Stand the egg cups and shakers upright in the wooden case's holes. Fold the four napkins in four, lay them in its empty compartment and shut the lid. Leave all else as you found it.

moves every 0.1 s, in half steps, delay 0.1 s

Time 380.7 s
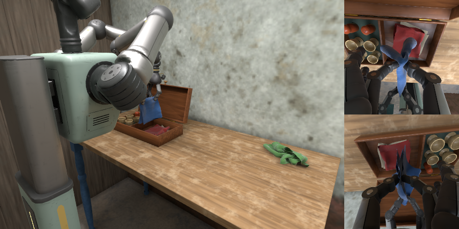C519 R456579533522595524425500566000t500488644i523578645m500506644r477577645e489483467 L472579550495600493575500433000t500510643i523422645m500494645r477422645e403486546

hold
R498500501501498502500 L498500501503500503500
R497502503505498503500 L497502503505500503500
R495506507509496508500 L497504505508500506500
R495506510511494509500 L495506510512500511500
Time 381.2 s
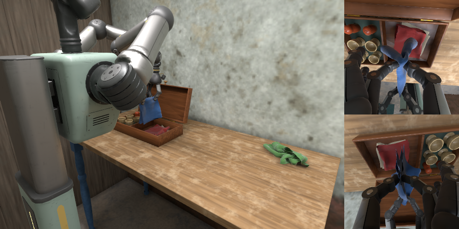C519 R456580533520594526425498566000t500488644i523578645m500506644r477577645e490484467 L471580551493600495575502433000t500510643i523422645m500494645r477422645e404486545

R496508511512494508500 L495508512515500511500
R495508512514494509500 L495508512514502509500
R492508512514494509500 L492506512514502509500
R492508512514494509500 L492506512515500511500
R495508512514494509500 L492506512512500511500
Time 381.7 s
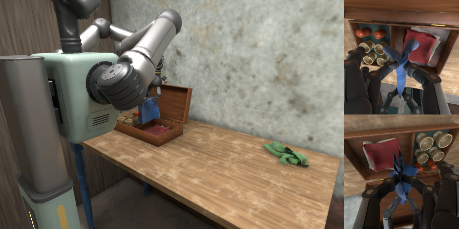C519 R454582537511592537422485560000t500489644i523578645m500506644r477577645e497487466 L470582555484599507573516434000t500510643i523422645m500494645r477422645e411485541

R495506512512494511500 L492508512512500511500
R495508512512494511500 L493508514515500511500
R492508512514494509500 L495508512515500511500
R494508511512494508500 L494508511514500509500
R492510509511494509500 L492510509511502509500
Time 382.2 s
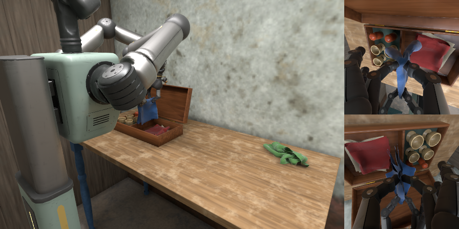C519 R452584542500588548421471554000t500489644i523578645m500506644r477577645e505491465 L468584559474595519571532437000t500510643i523422645m500494645r477422645e419486537

R491516508508496506500 L491516511508500506500
R491522508505498503500e499516508 L491522508505500503500
R488526508503498503500e495516512 L488526508503500503500
R490526506503498503500 L490526506503500503500
R499524498 L499524498
